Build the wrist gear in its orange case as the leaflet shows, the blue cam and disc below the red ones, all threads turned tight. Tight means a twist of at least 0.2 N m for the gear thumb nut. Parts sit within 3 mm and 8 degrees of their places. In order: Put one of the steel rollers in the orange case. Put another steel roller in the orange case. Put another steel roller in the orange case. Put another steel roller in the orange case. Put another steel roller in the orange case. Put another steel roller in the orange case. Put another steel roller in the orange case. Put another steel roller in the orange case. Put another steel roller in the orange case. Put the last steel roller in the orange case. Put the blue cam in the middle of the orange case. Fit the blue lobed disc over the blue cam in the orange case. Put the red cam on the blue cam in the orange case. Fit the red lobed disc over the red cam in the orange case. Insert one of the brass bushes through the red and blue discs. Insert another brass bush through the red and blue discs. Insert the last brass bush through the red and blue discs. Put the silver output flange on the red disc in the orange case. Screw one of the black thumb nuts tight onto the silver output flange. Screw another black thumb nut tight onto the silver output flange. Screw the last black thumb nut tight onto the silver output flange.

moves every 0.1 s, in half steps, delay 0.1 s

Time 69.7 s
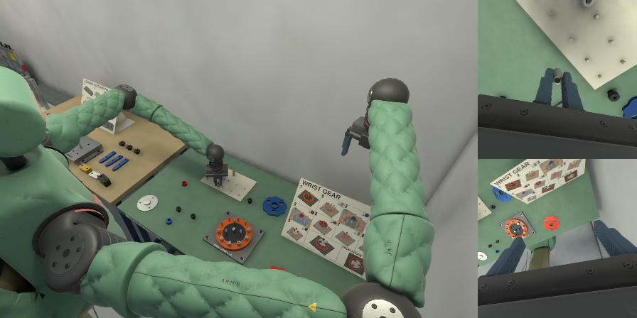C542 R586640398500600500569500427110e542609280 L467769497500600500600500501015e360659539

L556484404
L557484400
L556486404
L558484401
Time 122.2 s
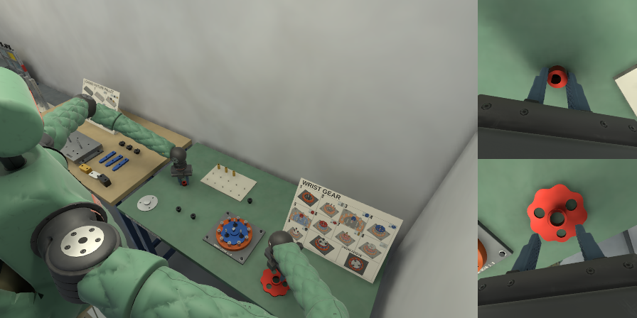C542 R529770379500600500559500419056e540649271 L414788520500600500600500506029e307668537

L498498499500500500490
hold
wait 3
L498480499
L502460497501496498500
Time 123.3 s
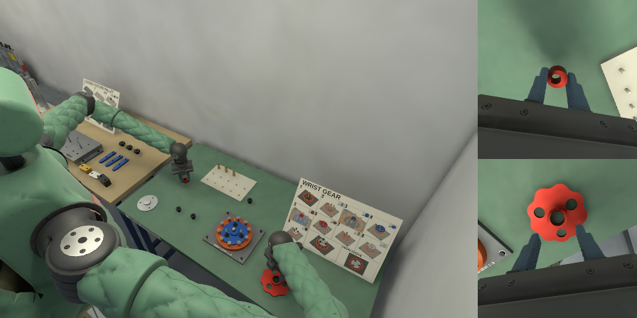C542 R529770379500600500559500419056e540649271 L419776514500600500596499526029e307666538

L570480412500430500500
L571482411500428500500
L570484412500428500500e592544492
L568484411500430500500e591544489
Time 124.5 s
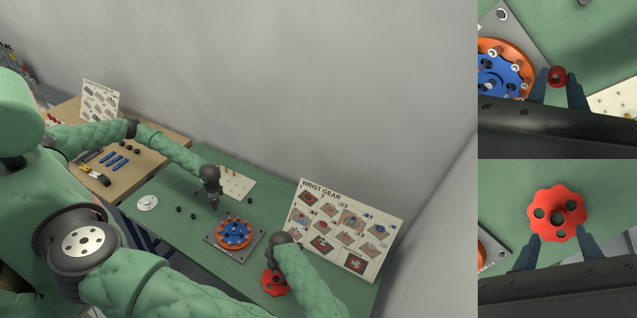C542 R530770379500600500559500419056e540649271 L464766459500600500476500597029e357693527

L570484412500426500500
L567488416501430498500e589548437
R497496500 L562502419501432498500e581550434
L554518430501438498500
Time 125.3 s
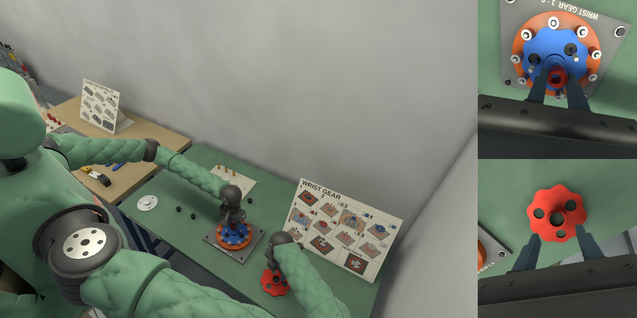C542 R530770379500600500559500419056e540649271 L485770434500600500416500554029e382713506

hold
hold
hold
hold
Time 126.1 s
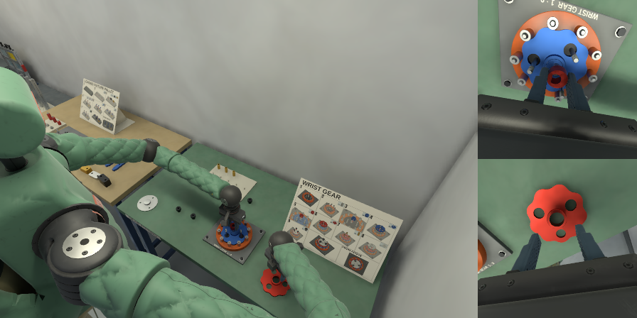C542 R530770379500600500559500419056e540649271 L485770434500600500416500554029e381713506

L497496500
hold
L497500500
L497504500
L497508500
L497510500
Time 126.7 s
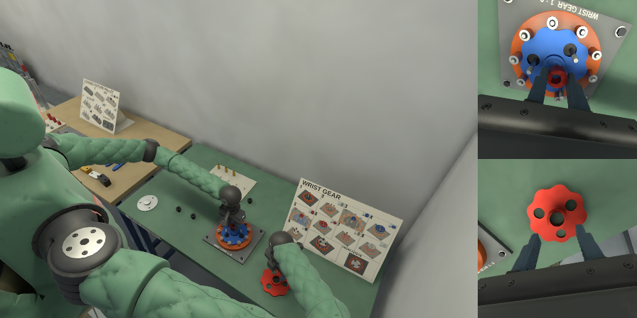C542 R530770379500600500559500419056e540649271 L485771434500600500416500554029e381713506

L497510500
L497508500
L497508500
L497510500
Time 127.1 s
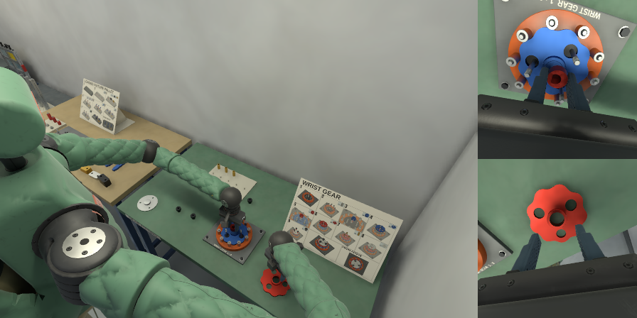C542 R530770379500600500559500419056e540649271 L485773434500600500416500554029e381714506

L497510500
L497508500
L496508499
L496506499
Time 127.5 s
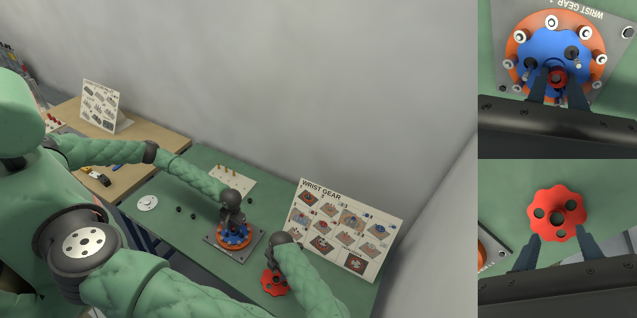C542 R530770379500600500559500419056e540649271 L485776434500600500416500554029e381715505

hold
L497500500
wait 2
R497524500 L497500500500500500510
R497552500500502500500 L497498500500500500507
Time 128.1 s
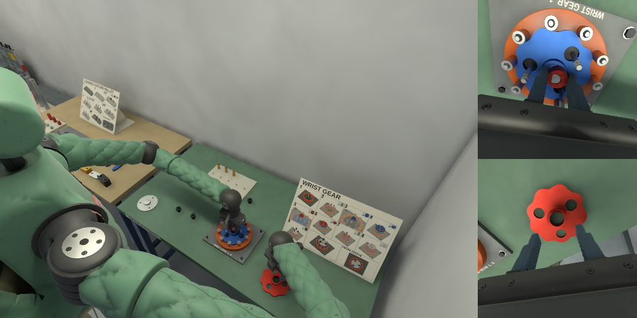C542 R530770379500600500559500419056e540649271 L485777434500600500416500554029e380715505

R497564500
R497560500 L497496500
R497546500
R496526499
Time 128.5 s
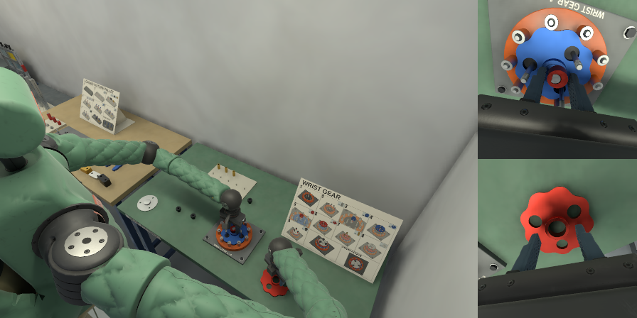C542 R530783379499600500558500418056e541655276 L485777435500600500416500554036e380715505

R496508499e505504519
hold
hold
R497498500498500499460
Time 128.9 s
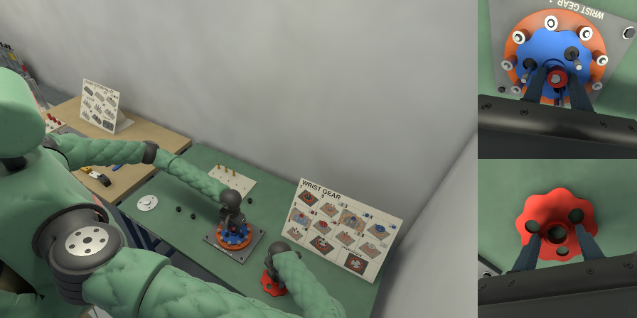C542 R530786379500600500558500419056e541656278 L485776434500600500416500554036e380715505

R497498500500500497460
R497498500501500498460
hold
R498496499500500500490
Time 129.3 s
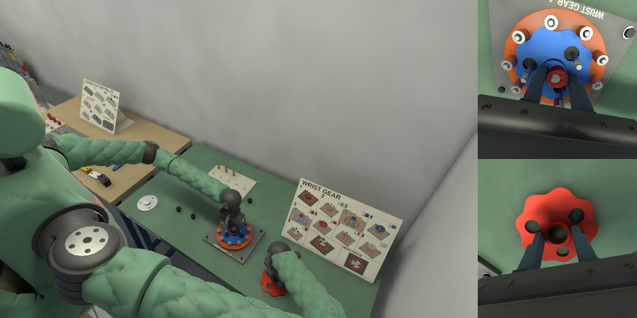C542 R530787379500600500558500419041e541656278 L485777435500600500416500554036e380715505

R497496498500500500490
R497496500500500500490
R497496500
hold
hold
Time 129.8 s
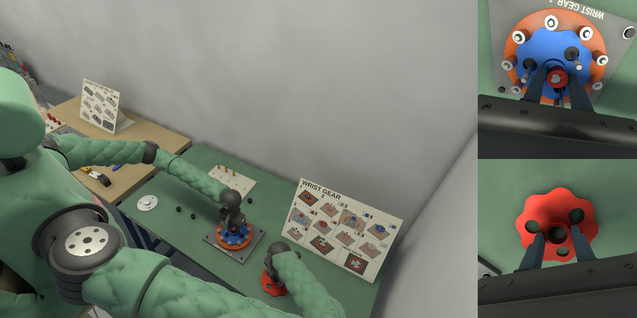C542 R530787379500600500558500419041e541656278 L485777434500600500416500554036e380715505

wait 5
R494494501
hold
hold
hold
R496494499 L496480499
L496460502500502500500
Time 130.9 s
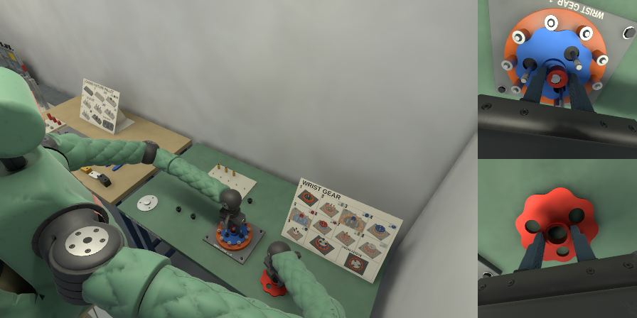C542 R529787379500600500558500419041e541656278 L485777434500600500416500554036e380715505

R496494499 L497444510500508500500
L499440522500516500500
L498450539500526500500
R497492500 L497468553499534502490
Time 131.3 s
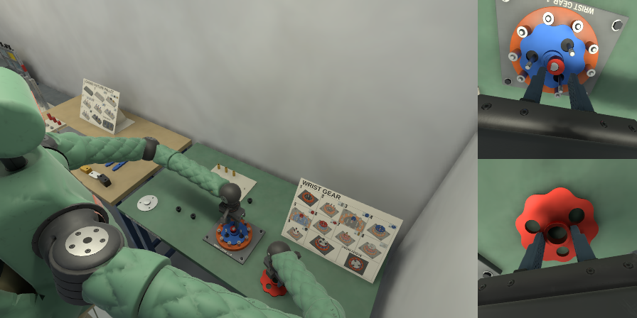C542 R529786379500600500558500418041e541656277 L485767436500600500419500559036e381711508

R497476500 L496482560500538500500
R497452500 L496490560500538500500
R494420501500502500500 L495494562500538500500
R490398507500506500500 L497496563500540500500
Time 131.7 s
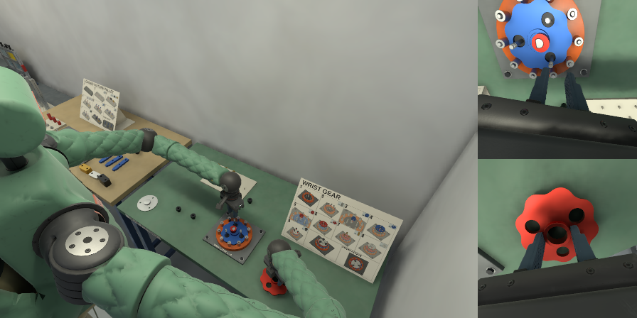C542 R529782379500600500558500419041e541654275 L485763448500600500437500578026e378703515

R470406532500508500500e507476513 L497496563500538500500
R450432562499508502500e521490554 L496496560500538500500
R434458583497506500500e528508588 L497496563500538500500
R426474592500506500500e529512603 L498498564500538500500
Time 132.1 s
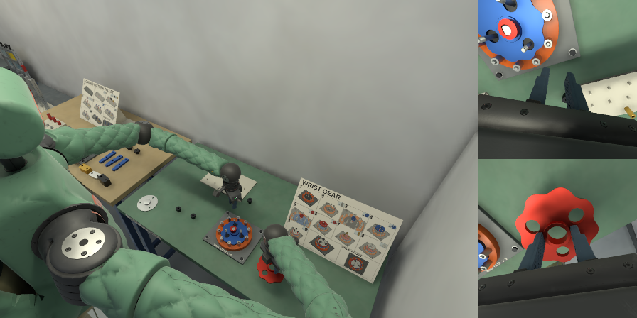C542 R524765385500600500554500416041e542649276 L485762461500600500461500592026e374696521

R425482591500508500500 L498498562500538500500
R427482588500508500500 L496496560500538500500
R425482588500508500500 L495494559500538500500
R423482590503508500500e511522617 L495494559500538500500
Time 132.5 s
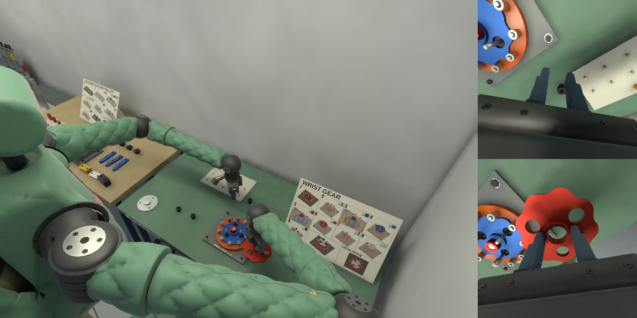C542 R509761404500600499549499413041e547652296 L485763475500600500488500599026e371690526

R425484588502508501500e506520620 L496494560500538500500
R426486590500506500500e501522620 L498496562500538500500
R429494586500506500500e495526615 L498496562500536500500
R435506578501506498500e490528608 L495498562500536500500
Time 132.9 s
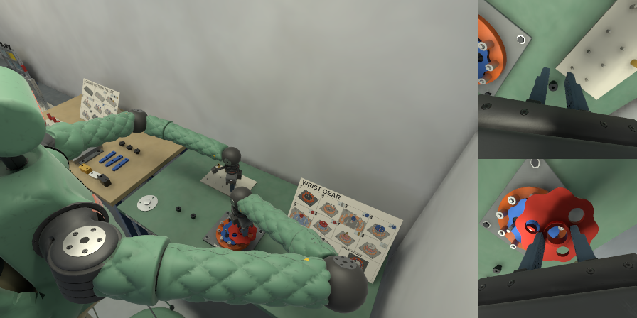C542 R494758423500600500544500410041e548656320 L485762487499600500517500599026e368684529

R455520551 L496496560498538499500
R479526521500502500500 L496494560501538498500
R494518501 L498494559501538498500
L499494560500538500500
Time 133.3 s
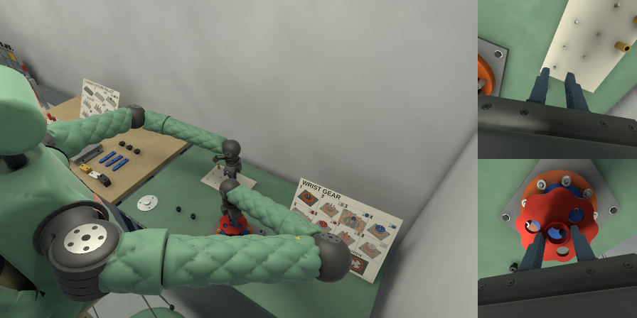C542 R485762435500600499542499409041e546661334 L485762500500600500542500591026e365680531

L498496559500538500500
L498496559500538500500
L498498562500538500500
L498498562500538500500
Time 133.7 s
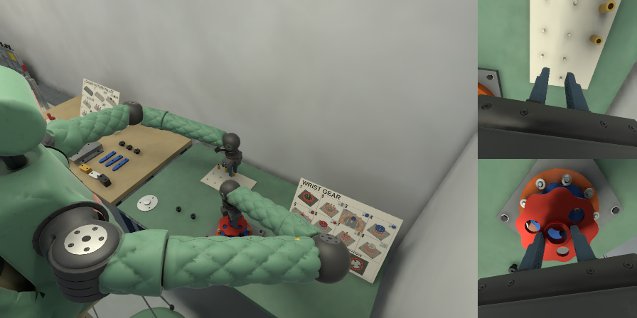C542 R485763434500600500541500409041e546662335 L484762513500600500566500575026e362676533

L496500560500538500500
L496502560500538500500
L497512556500534500500
L498520552501530498500
